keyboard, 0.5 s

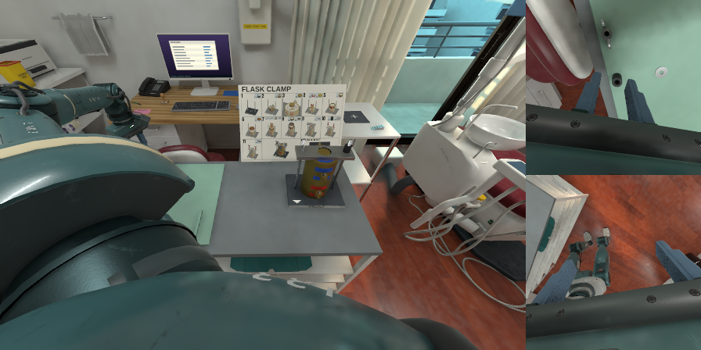R 456 56 -30, 0 100 0, 74 0 -67, 110. L -460 436 570, 1 100 1, -40 1 -92, 34. Base. Head 42 45. Camera 532, 0 71 71, 100 0 0

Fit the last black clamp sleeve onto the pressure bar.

B -11 12 0.1
